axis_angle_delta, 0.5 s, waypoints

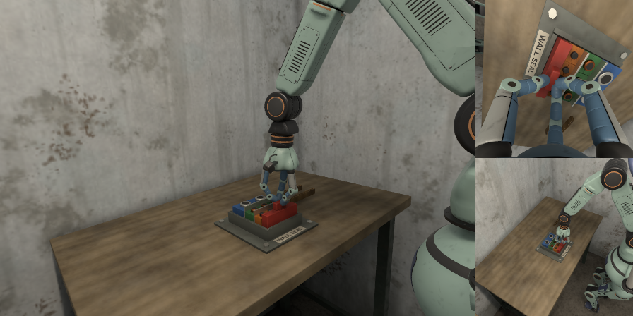R 388 94 96, 5 4 -100, 100 -8 5, 6, tips 0 -16 144, 7 6 143, -2 7 145. Base. Camera -131 624 397, 77 -59 -24, -62 -78 -6

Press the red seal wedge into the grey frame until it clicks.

position: -0.1 0.1 -0.7; rotation: -0.71 -0.49 0.51 0.1; gripper: 4.5; thumb: 0.0 3.6 -2.6; index: -3.5 -2.2 -4.0; middle: 3.6 -2.7 -4.9
base: 0.0 0.0 0.0
